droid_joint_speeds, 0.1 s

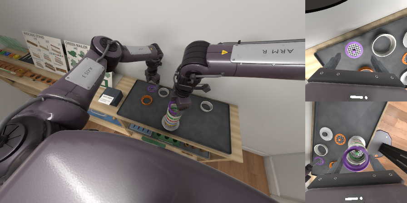R joints 114 13 -109 108 -70 18 69, 404 0 223, 0 0 -100, -91 -42 0, 80. L joints 90 16 -125 47 -63 23 102, 628 216 67, -1 0 -100, -43 -90 0, 95. Torso joints 775. Base. Camera 123 26 672, 50 19 -85, 35 -94 0

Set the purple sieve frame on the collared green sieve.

[-0.02, 0.06, 0.00, 0.02, 0.03, 0.00, -0.01, 0.35, -0.12, -0.06, 0.11, -0.24, -0.08, -0.03, -0.18, 0.14, -0.001, 0.000, 0.000, 0.00]
